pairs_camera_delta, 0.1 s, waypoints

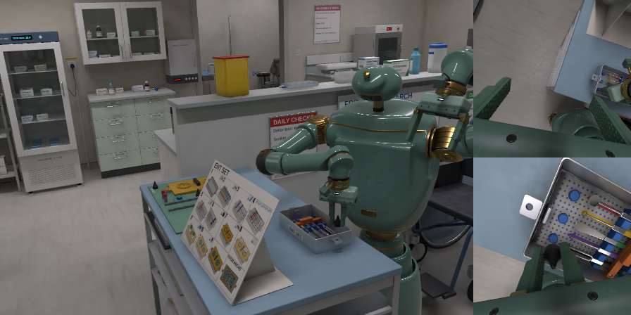R 327 208 1331, 4 96 29, -87 -11 48, 23. L 495 -41 1049, -35 94 6, -50 -24 83, 110. Base. Camera 679, -5 -96 -29

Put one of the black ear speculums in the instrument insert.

R: position x=+1 y=+29 z=+8 rotation rx=+0.1 ry=+0.3 rz=-0.2 grip=-10 | L: position x=+0 y=+0 z=+0 | base forward=+0 left=+0 turn_left=+0.0
